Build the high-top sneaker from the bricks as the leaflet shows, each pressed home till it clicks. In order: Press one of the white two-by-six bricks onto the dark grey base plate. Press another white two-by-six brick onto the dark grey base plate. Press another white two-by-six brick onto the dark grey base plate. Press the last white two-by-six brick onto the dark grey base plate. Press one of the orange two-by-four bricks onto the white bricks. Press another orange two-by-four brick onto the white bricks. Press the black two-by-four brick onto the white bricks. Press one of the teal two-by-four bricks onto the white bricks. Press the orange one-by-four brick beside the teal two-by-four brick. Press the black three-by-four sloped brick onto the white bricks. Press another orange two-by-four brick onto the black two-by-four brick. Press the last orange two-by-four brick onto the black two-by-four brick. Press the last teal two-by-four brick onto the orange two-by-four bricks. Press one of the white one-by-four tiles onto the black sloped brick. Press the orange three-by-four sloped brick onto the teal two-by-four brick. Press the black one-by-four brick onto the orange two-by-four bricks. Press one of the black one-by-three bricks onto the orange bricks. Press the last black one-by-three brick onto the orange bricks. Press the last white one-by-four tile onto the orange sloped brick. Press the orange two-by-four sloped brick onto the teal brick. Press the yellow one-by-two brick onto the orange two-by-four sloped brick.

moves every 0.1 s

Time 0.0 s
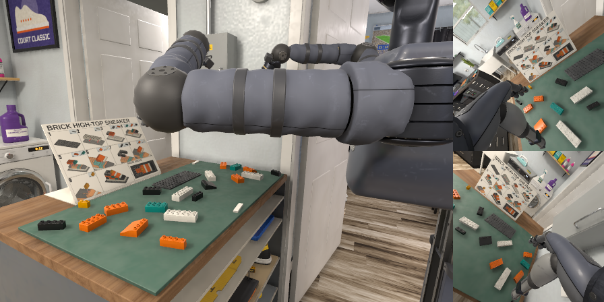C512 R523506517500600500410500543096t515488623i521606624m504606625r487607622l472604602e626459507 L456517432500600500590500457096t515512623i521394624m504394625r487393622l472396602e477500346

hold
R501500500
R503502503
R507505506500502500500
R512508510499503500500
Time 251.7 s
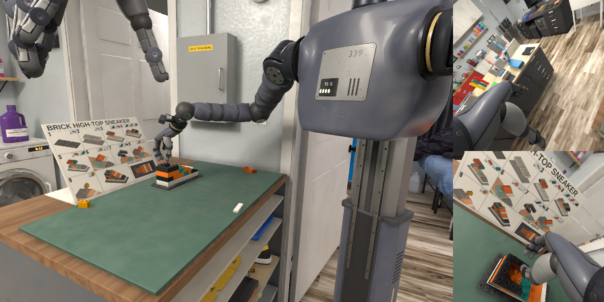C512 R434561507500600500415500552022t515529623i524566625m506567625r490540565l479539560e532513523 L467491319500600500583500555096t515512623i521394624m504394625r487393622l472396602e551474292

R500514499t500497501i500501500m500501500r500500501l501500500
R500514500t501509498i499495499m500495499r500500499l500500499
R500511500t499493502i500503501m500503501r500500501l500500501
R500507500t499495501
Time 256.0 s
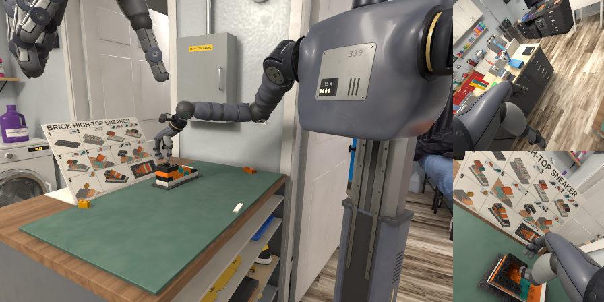C512 R434560507500600500414500552024t515527624i523567625m507566626r490540566l478539559e532513522 L467491319500600500583500555096t515512623i521394624m504394625r487393622l472396602e551474292

Rt500484503i498519503m498484486
Rt500470501i495530501m499477467
Rt500466498i495531497m501482456
Rt500475496i494521495m501493465
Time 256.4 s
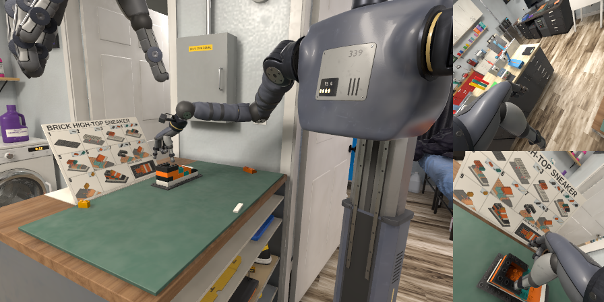C512 R434560507500600500414500552060t515496625i519599626m506543586r490540566l478539559e532513522 L467491319500600500583500555096t515512623i521394624m504394625r487393622l472396602e551474292

hold
Ri497506498m500501494
hold
hold
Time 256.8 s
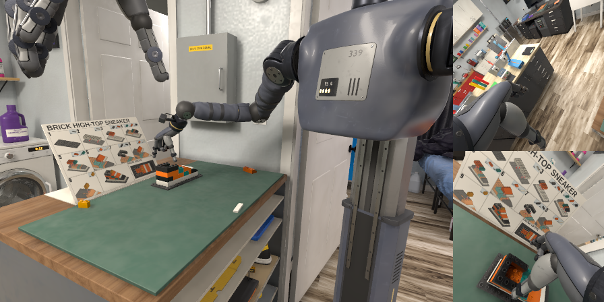C512 R434560507500600500414500552071t515488623i515605624m506544575r490540566l478539559e532513522 L467491319500600500583500555096t515512623i521394624m504394625r487393622l472396602e551474292

hold
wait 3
R505499497500495499500t500506502i500498501
R510499492500488500500t500515502i500490502
R517500487500479500500t500516499i500489501
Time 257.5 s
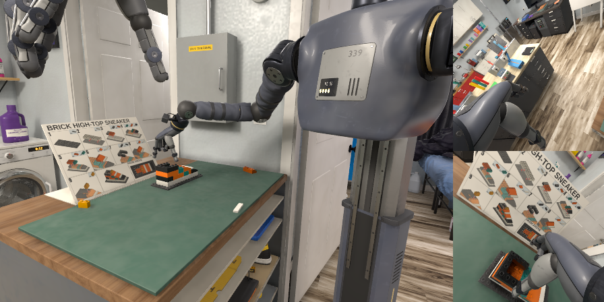C512 R436560505500600500410500544065t515493625i515602625m506544575r490540566l478539559e534513523 L467491319500600500583500555096t515512623i521394624m504394625r487393622l472396602e551474292

R523499482500471500500t500511498i500487499e530502500
R527499479500466500500t500507494i500489493e534515492
R529501478500464500500t501509488i500487484e532517489
R529504477500463500500t501511485i501488484e527513490
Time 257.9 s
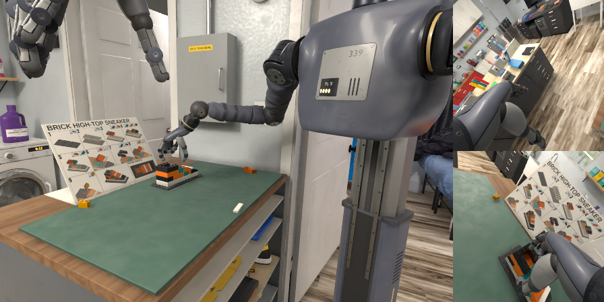C512 R447560496500600500400500497040t515509619i515584618m506544575r490540566l478539559e548517521 L467491319500600500583500555096t515512623i521394624m504394625r487393622l472396602e551474292

R529506478500462500500t501511487i501490489e522510491
R528508478499462500500t501512493i501490496e516507493
R528508478499463500500i501494499e510505494
R529508478500463499500t501504499i501495500e505499499
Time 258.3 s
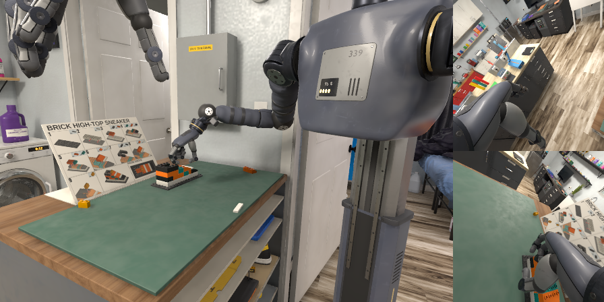C512 R459563486500600500417500445020t517523607i517571608m506544575r490540566l478539559e556520517 L467491319500600500583500555096t515512623i521394624m504394625r487393622l472396602e551474292

R529508477500463499500i500497500e501501499
R529509477500462499500t500499500e498505498
R529509477500462499500t500501500e494501501
R529508478500462499500t499500500i500498500
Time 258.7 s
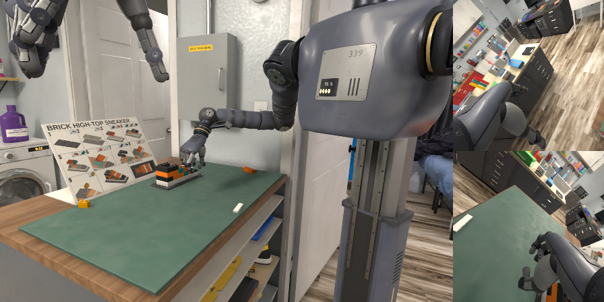C512 R472566476500600500459500409018t517524606i517568608m506544575r490540566l478539559e555521517 L467491319500600500583500555096t515512623i521394624m504394625r487393622l472396602e551474292

R529508478500463499500t500505499i501494498m500500497r500500498l501500498
R529509478500463499500t500501500i500499500m500500499r500499500l501500500
R529509478500463499500t501505499i501496499m500500498r500500499l500500499
R529508478500463500500t500500501i499503501m500500502r500500501l500500501
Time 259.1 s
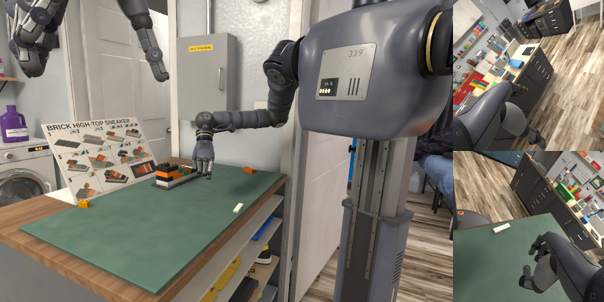C512 R484570466500600500514500401013t517527606i518566607m506544573r490540565l479539559e549517520 L467491319500600500583500555096t515512623i521394624m504394625r487393622l472396602e551474292

R529507478500463500500
R529508478500463499500
R528508478500463499500t500499500i500501500
R527508478499465499500
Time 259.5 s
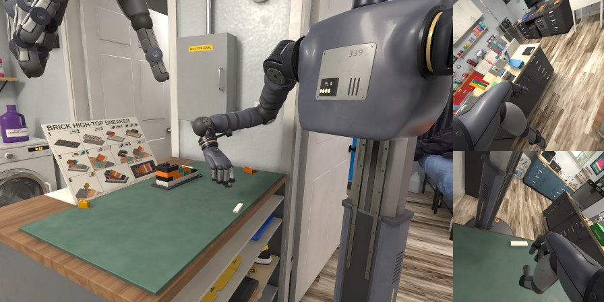C512 R497574456500600501565501424014t517526607i517568608m506544574r490540566l479539559e536515522 L467491319500600500583500555096t515512623i521394624m504394625r487393622l472396602e551474292

R526508479499467499500
R522510483500472500500
R517511487500478500500
R512510491499485500500
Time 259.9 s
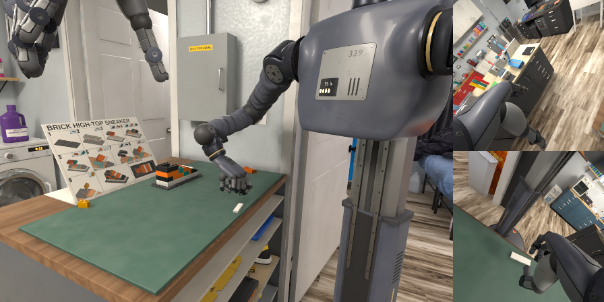C512 R506578448500600501591501458014t517526606i517568608m506544574r490540566l479539559e523516520 L467491318500600500583500555096t515512623i521394624m504394625r487393622l472396602e551474292

R508509494499490500500
R505507497500495499500
R502505499
R500503499
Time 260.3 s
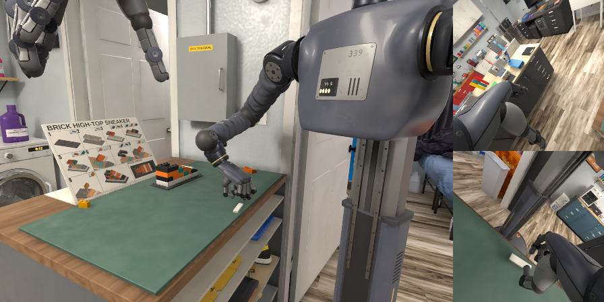C512 R508581447500600500594500467014t517526606i517568608m506544574r490540566l479539559e521518518 L467491319500600500583500555096t515512623i521394624m504394625r487393622l472396602e551474292

hold
R500500500
hold
R500502500
R500509500
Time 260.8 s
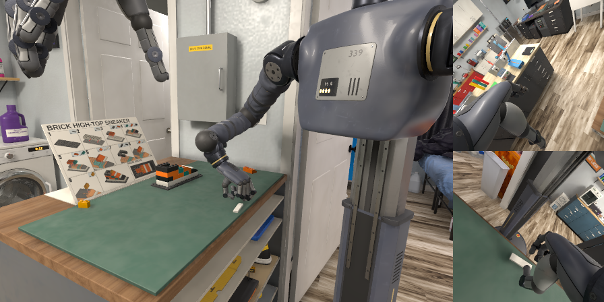C512 R508582447500600500594500467014t517526606i517568608m506544574r490540566l479539559e521518517 L467491319500600500583500555096t515512623i521394624m504394625r487393622l472396602e551474292

R501515501499500500500
R501516501
R500514500
R500511500
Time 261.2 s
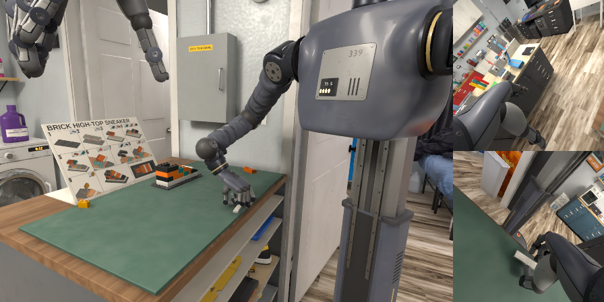C512 R509588447501600499594499467014t517526606i517568608m506544574r490540566l479539559e522521516 L467491319500600500583500555096t515512623i521394624m504394625r487393622l472396602e551474292

R500507500t500504500i500496500
Rt500505500i500495500
R500502500
Ri501496500
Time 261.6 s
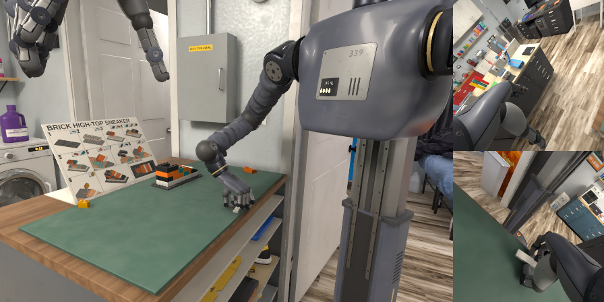C512 R509590447500600499594499467010t517529606i518565607m506544574r490540566l479539559e522521516 L467491318500600500583500555096t515512623i521394624m504394625r487393622l472396602e551474292

Ri501496500
Ri501496501
Rt500502500i500496501
Rt500503500i500496500
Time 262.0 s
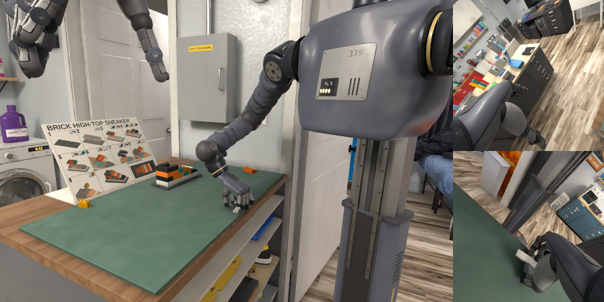C512 R509590447501600499594499467006t517531606i518561607m506544574r490540566l479539559e522521516 L467491318500600500583500555096t515512623i521394624m504394625r487393622l472396602e551474292

Rt501504500i500496500
Rt501500500i500500501
Rt501501499i500498499m500500499r500500499
Rt501502499i501497499m500500497r500500497l500500497
Rt500502499
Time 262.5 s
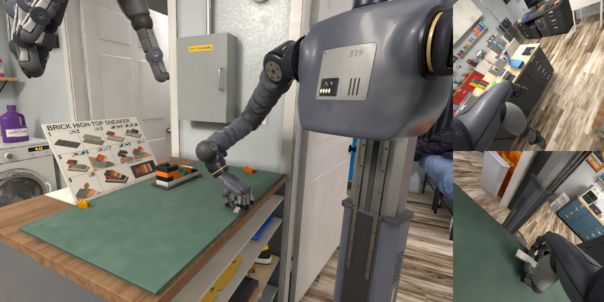C512 R509590447501600499594499467004t518533606i518561607m506544573r490540565l479539559e522521516 L467491318500600500583500555096t515512623i521394624m504394625r487393622l472396602e551474292

R499499501t500502499i500496499m500500497r500500497l501500497
R499495501t500502499m500500497r500500497l501501498
R500492500t500503499i500496499m500500497l501501498
R499490501500501500500m500500497r500500497l500500498
